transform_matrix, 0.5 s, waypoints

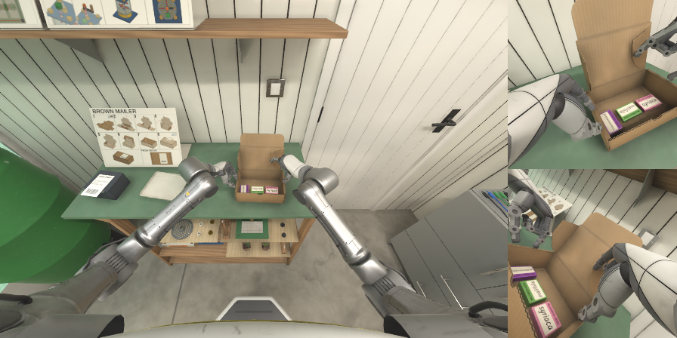R 638 -107 119, 42 28 -87, 73 47 50, 57, tips 10 1 134, 17 102 135, 7 47 81, -11 43 71. L 604 85 87, -6 -43 -90, -99 12 1, 14, tips 15 -30 134, 16 -75 136, 7 -47 80, -11 -43 71. Base. Head 0 48. Camera 130 0 696, 67 0 -74, 0 -100 0
right matrix: -0.548 0.726 0.416 0.638 0.836 0.471 0.280 -0.107 0.008 0.501 -0.865 0.119; gripper: 0.057; thumb: 0.010 0.001 0.134; index: 0.017 0.102 0.135; middle: 0.007 0.047 0.081; ring: -0.011 0.043 0.071
left matrix: -0.101 -0.993 -0.055 0.604 -0.897 0.115 -0.426 0.085 0.430 0.007 -0.903 0.087; gripper: 0.014; thumb: 0.015 -0.030 0.134; index: 0.016 -0.075 0.136; middle: 0.007 -0.047 0.080; ring: -0.011 -0.043 0.071
base: 0.000 0.000 0.000
head: 0.000 0.837

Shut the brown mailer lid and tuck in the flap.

right matrix: -0.619 0.685 0.384 0.598 0.785 0.537 0.309 -0.126 0.005 0.493 -0.870 0.122; gripper: 0.058; thumb: 0.011 0.001 0.134; index: 0.016 0.103 0.135; middle: 0.007 0.047 0.080
left matrix: -0.090 -0.993 -0.078 0.603 -0.902 0.114 -0.416 0.086 0.422 0.033 -0.906 0.076; gripper: 0.017; index: 0.013 -0.079 0.136
